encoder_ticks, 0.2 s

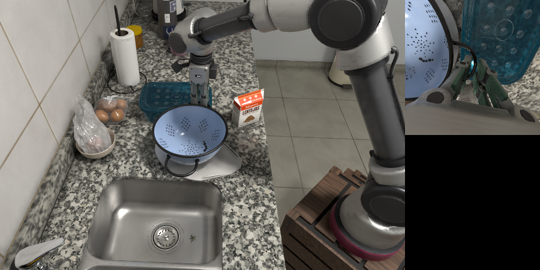R joints 76 28 93 1 59 -24, 339 -658 99, 1 0 -100, -79 -62 -1, 15. Camera 861 -99 732, -48 -50 -72, -73 68 2
2910,2363,3108,2056,2714,1774,15

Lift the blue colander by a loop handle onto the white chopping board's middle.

2910,2369,3108,2053,2711,1775,0
